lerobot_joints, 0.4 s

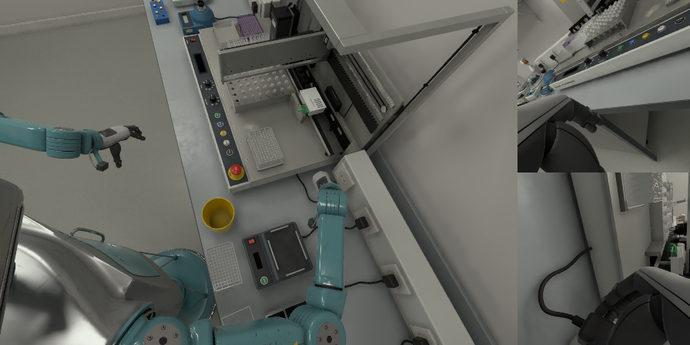R joints 53 59 -47 86 56 -50 -40, 605 -438 85, 36 -49 -79, 66 73 -15, 30, tips 11 24 124, 20 69 125, 4 69 126. L joints 68 61 -74 141 -142 87 -103, 407 209 112, 0 0 -100, -100 0 0, 96, tips 15 12 123, 21 -106 124, 4 -106 125. Torso joints 319. Camera 223 -312 856, 38 13 -91, 44 -89 5
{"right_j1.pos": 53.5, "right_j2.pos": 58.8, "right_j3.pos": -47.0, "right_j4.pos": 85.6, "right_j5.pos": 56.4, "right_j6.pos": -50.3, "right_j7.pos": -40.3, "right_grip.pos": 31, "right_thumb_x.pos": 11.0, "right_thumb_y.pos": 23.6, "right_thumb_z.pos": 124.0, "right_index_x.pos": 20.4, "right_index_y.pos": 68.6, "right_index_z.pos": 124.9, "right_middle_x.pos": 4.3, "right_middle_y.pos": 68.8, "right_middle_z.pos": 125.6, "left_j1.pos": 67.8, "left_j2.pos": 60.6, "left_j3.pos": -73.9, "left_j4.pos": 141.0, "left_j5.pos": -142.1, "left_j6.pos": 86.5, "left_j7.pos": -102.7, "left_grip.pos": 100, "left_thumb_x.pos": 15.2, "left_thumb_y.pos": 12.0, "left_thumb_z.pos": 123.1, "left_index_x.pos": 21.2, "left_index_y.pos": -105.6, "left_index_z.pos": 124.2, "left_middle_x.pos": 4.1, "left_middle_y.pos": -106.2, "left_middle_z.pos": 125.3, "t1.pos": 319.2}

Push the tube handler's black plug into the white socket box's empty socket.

{"right_j1.pos": 47.4, "right_j2.pos": 54.6, "right_j3.pos": -47.7, "right_j4.pos": 90.7, "right_j5.pos": 22.4, "right_j6.pos": -45.9, "right_j7.pos": -24.6, "right_grip.pos": 16, "right_thumb_x.pos": 20.5, "right_thumb_y.pos": 55.6, "right_thumb_z.pos": 113.0, "right_index_x.pos": 20.2, "right_index_y.pos": 49.8, "right_index_z.pos": 118.8, "right_middle_x.pos": 4.4, "right_middle_y.pos": 56.0, "right_middle_z.pos": 120.8, "left_j1.pos": 67.8, "left_j2.pos": 60.6, "left_j3.pos": -73.8, "left_j4.pos": 141.0, "left_j5.pos": -142.1, "left_j6.pos": 86.5, "left_j7.pos": -102.7, "left_grip.pos": 100, "left_thumb_x.pos": 15.2, "left_thumb_y.pos": 11.9, "left_thumb_z.pos": 123.1, "left_index_x.pos": 21.2, "left_index_y.pos": -105.6, "left_index_z.pos": 124.2, "left_middle_x.pos": 4.1, "left_middle_y.pos": -106.2, "left_middle_z.pos": 125.3, "t1.pos": 319.2}
